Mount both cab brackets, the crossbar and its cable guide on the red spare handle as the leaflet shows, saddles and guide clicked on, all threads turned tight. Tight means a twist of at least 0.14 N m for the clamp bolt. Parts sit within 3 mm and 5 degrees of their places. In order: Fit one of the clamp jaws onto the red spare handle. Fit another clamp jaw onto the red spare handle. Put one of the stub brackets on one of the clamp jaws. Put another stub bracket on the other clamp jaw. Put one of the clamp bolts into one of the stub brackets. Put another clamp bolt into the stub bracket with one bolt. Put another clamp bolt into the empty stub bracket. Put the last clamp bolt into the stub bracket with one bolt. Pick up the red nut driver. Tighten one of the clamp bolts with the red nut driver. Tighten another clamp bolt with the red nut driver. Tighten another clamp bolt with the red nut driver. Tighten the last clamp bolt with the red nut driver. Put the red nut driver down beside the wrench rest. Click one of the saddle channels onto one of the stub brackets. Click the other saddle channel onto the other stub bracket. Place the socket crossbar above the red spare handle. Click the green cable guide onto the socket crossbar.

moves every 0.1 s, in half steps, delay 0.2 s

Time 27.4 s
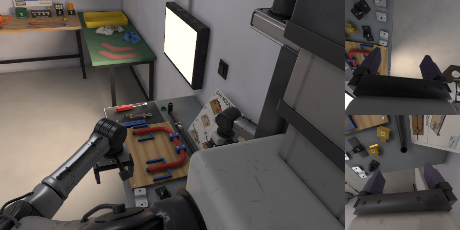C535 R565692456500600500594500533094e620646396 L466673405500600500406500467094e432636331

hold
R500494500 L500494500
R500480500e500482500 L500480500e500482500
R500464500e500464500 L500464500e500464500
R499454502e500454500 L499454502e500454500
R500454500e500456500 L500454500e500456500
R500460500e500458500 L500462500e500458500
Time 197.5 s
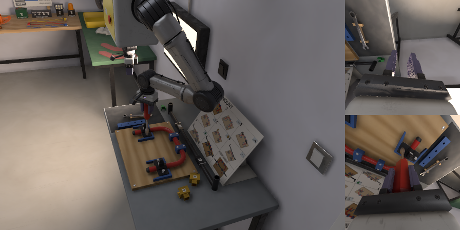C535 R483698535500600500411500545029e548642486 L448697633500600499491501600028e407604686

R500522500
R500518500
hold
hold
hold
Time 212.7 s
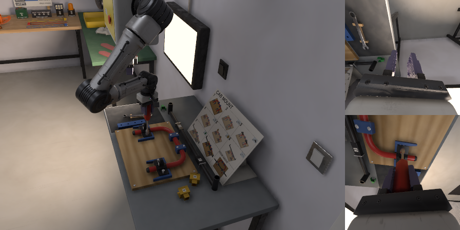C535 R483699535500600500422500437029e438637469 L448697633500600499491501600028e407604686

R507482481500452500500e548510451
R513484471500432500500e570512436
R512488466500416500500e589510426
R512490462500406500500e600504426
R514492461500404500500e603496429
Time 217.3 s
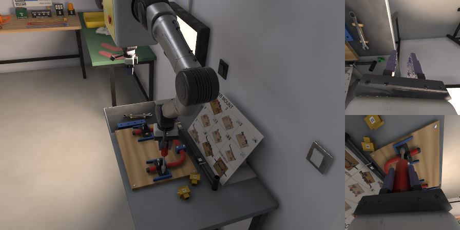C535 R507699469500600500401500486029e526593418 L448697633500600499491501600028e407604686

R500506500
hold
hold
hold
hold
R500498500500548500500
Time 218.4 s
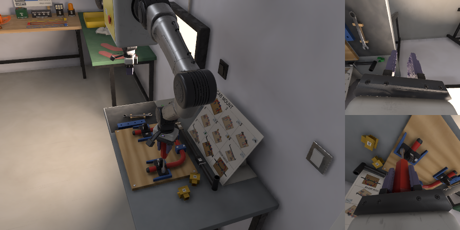C535 R507701469500600500428500569029e524594417 L448697633500600499491501600028e407604686

R500500500500620500500
R498500499498620499500
R498500499498620499500e498502499
R499498497500620500500
R501498498500620500500
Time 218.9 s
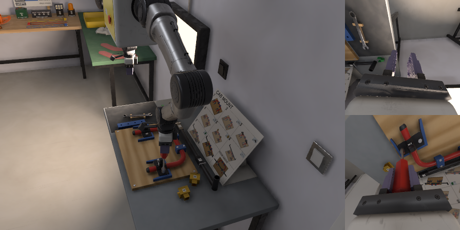C535 R507701469501600500519500598029e522594416 L448697633500600499491501600028e407604686

R500498500499620502500
R500500500497620501500
R498500499500618500500
R498500499500620500500
R499500502499620502500
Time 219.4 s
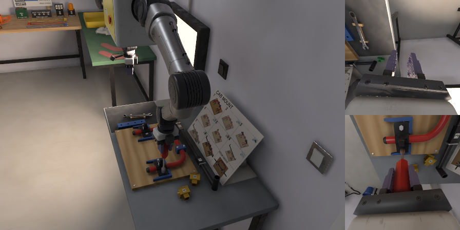C535 R507701469500600500599500515029e520594416 L448697633500600499491501600028e407604686

R499500502499618502500
R497500501500620500500
R499500502500620500500
R501498503502620501500
R501498503502620501500
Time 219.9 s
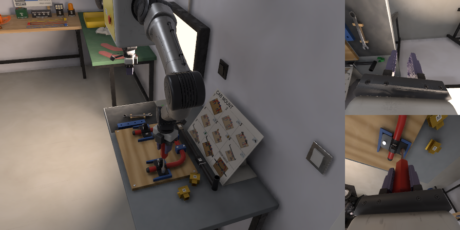C535 R507701469500600499566500425029e517595415 L448697633500600499491501600028e407604686

R501500503502618501500
R504500501500618500500
R504498501500612500500
R502486501503570499500
R500476500
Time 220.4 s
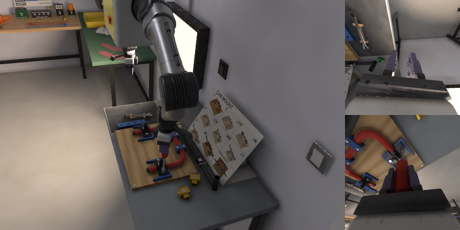C535 R507701469499600500464499407029e513595414 L448697633500600499491501600028e407604686

R501480503503494499500
R502492501500474500500
R498500499498438499500
R499500497498402499500
R498500499500386500500
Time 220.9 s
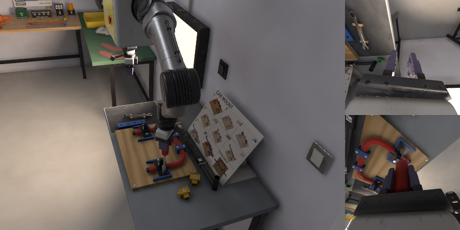C535 R507698470500600500485500401029e514592413 L448697633500600499491501600028e407604686

R500498500500384500500
R501500498500382500500
R501500498500384500500
R498500499500384500500
R498498499500382500500
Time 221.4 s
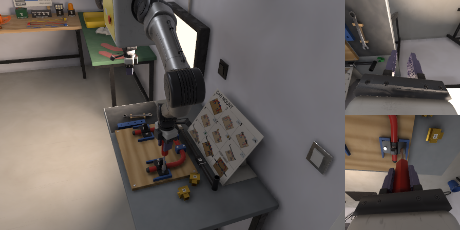C535 R507698469500600500580500441029e518592414 L448697633500600499491501600028e407604686

R500498500500382500500
R501500498500384500500
R501500498500384500500
R500500500500382500500
R500498500500382500500
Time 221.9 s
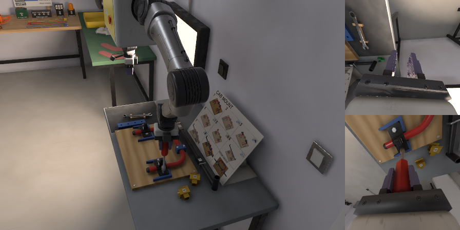C535 R507697469500600500590501544029e520591415 L448697633500600499491501600028e407604686

R500500500500382500500
R503500499501382498500
R502500501501382498500
R500498500500382500500
R500498500500382500500
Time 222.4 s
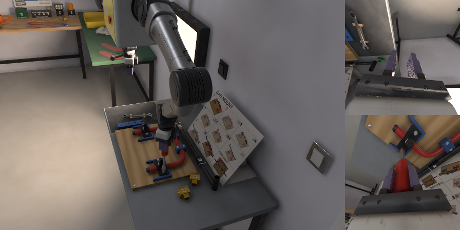C535 R507698469501600500513500599029e522591415 L448697633500600499491501600028e407604686

R500500500500384500500
R500500500500384500500
R500500500500384500500
R500498500500382500500
R500498500500382500500
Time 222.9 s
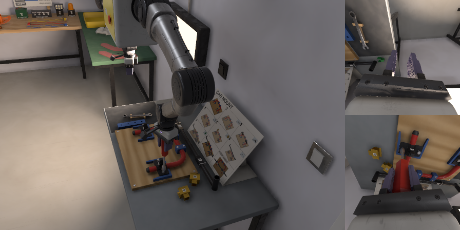C535 R507698469501600500412500548029e523591416 L448697633500600499491501600028e407604686

R499500502500390500500
R500500500500432500500
R500500500500476500500
R500498500500496500500
hold
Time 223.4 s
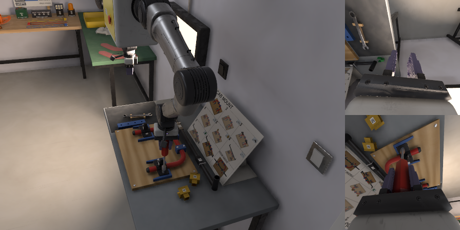C535 R507698469500600500401500486029e524591416 L448697633500600499491501600028e407604686

R500502500
R500514500
R498524499
R498518499e506514507
hold
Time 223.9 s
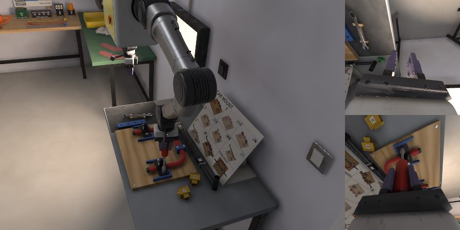C535 R507700469500600500401500486029e524593417 L448697633500600499491501600028e407604686

hold
hold
R500500500500548500500
R502500501500598500500
R503500499500618500500
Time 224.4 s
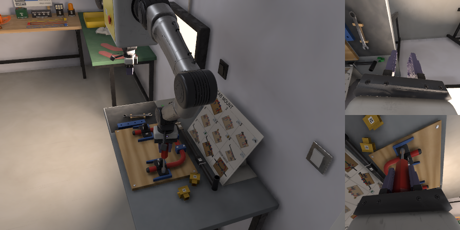C535 R507701469500600500401500510029e525594417 L448697633500600499491501600028e407604686

R501498498500618500500
R501498498500618500500
R501498498498620499500
R500500500498620499500
R500500500498620499500
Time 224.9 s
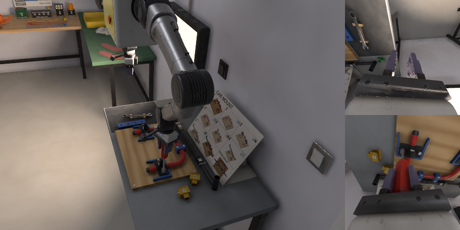C535 R507701469500600500454500589029e523594416 L448697633500600499491501600028e407604686

R501500498500618500500
R501500498500620500500
R500500500498620499500
R500498500498620499500
R498498499500618500500
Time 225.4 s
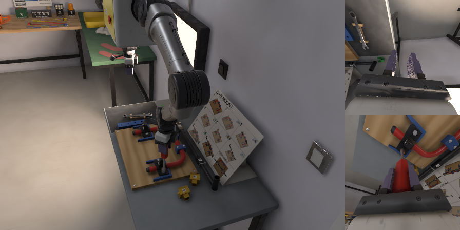C535 R507701469500600500560500580029e520594416 L448697633500600499491501600028e407604686

R498498499500618500500
R500500500500618500500
R500500500499620502500
R500500500499620502500
R499500502500620500500
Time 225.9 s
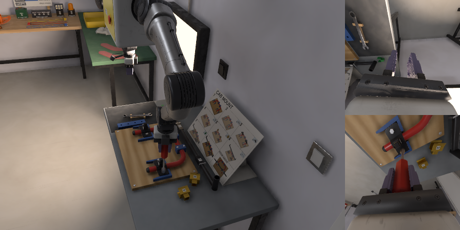C535 R507701469500600500596500471029e517595415 L448697633500600499491501600028e407604686

R499500502500620500500
R502500501500618500500
R502500501502620501500
R502498501503620499500
R501498503501620498500
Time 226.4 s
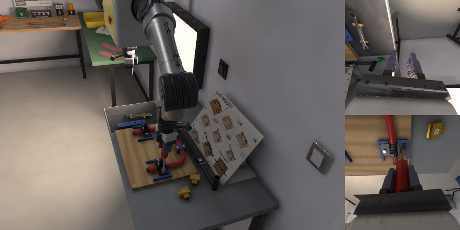C535 R507701469499600500516500401029e512595414 L448697633500600499491501600028e407604686

R503498503500610500500
R504486501503570499500
R502476501
R502482501501492498500
R498494499500472500500
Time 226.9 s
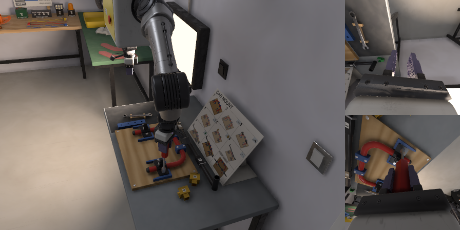C535 R508698469500600501454501411029e509593412 L448697633500600499491501600028e407604686

R497498501500438500500
R500498500500404500500
R500500500500386500500
R499500497500384500500
R499500497498384499500
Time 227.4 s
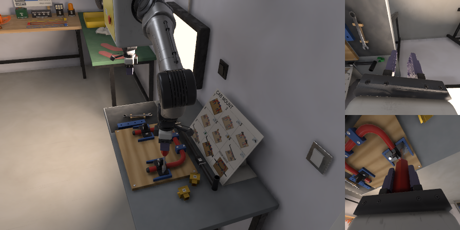C535 R507698469500600501518501402029e513592413 L448697633500600499491501600028e407604686

R501500498498384499500
R500500500500384500500
R500498500500382500500
R501498498500382500500
R500500500500382500500
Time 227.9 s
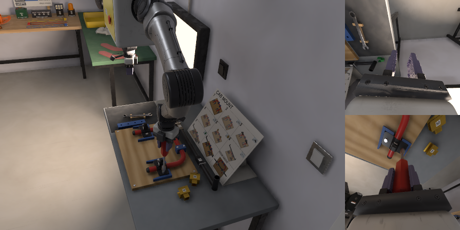C535 R507698469500600500598500481029e517592414 L448697633500600499491501600028e407604686

R500500500500384500500
R500500500500384500500
R501498498500382500500
R501498498500384500500
R500500500500382500500
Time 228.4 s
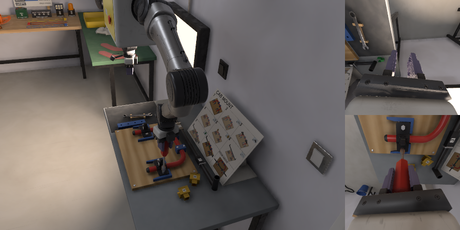C535 R507698469500600500571500571029e519592415 L448697633500600499491501600028e407604686

R500500500500382500500
R500500500500384500500
R502498501501382498500
R502498501500382500500
R500500500500384500500
